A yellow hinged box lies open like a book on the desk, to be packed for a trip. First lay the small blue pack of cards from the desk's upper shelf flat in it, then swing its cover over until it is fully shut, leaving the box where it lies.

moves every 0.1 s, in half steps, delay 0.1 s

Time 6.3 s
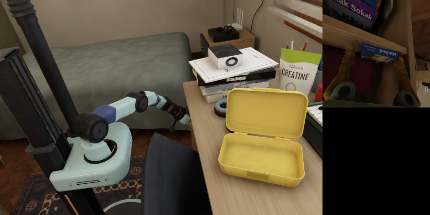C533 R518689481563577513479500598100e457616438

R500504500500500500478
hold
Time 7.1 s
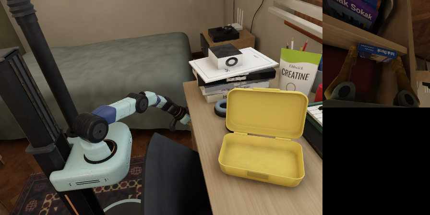C533 R519689481563577513479500598088e457617438

R494490498
R484478493
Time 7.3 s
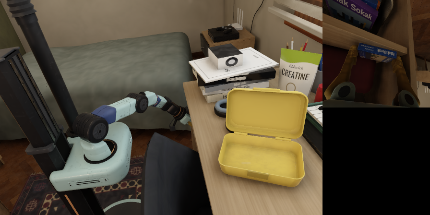C533 R518689481563577513479500598088e457617438

R463474481
R443476466
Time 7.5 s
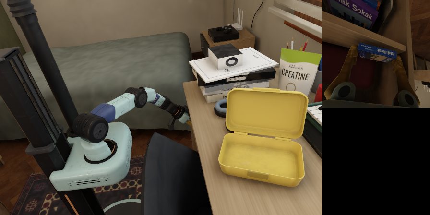C533 R516686480563577514479500598088e457611439

R434466452496504506500
R434454440490512512500
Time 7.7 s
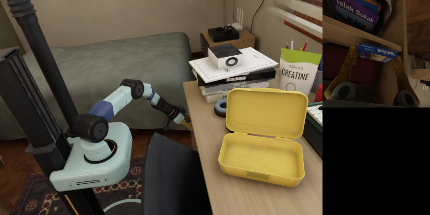C533 R509683476563577514479500598088e456602440

R438442434486516514500
R444434432485514516500
